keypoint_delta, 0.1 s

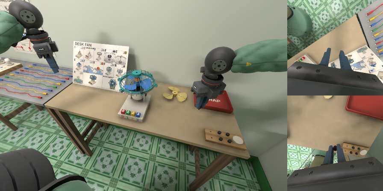R 254 373 368, 1 100 -1, 99 -1 17, 12. L -417 263 505, 0 100 0, -48 0 88, 28. Camera 509, 0 65 76, 100 0 0

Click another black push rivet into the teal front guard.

R459471535510500503486501499 L500500500500500500500500500
